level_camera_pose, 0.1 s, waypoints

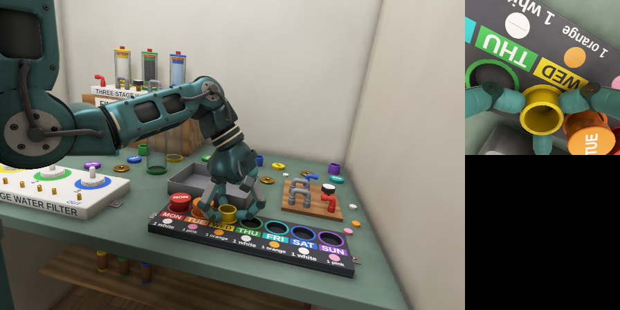R 14 296 494, -2 100 4, -97 -3 25, 34, tips 0 -27 136, 22 13 137, -22 12 136. Base. Camera 317, 3 31 95, 100 -9 0
R504574373498600504403497525034t500500500i500500500m500500500 B500500500

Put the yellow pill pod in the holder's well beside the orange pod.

R504574374498600504403497525040t500497500i503502499m497502499
